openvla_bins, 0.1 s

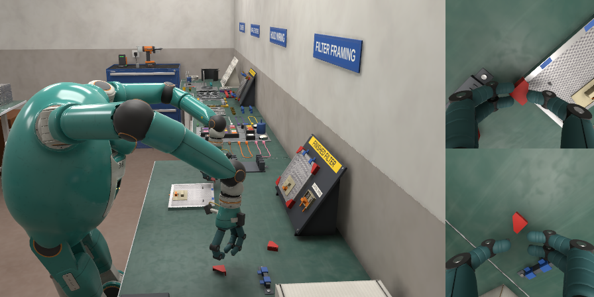R 9 293 1138, -7 98 19, 57 -12 81, 23, tips 0 -21 128, 12 18 130, -12 19 130. L -44 128 1733, -10 97 20, -66 9 -75, 17, tips 0 19 129, 12 -16 131, -12 -16 131. Base. Camera 676, 0 -95 -30

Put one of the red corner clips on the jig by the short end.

128 128 128 128 128 128 48 128 128 128 128 128 128 128 128 128 128 131 129 128 128 128 4 128 128 128 128 128 128 128 128 128 128 128 128
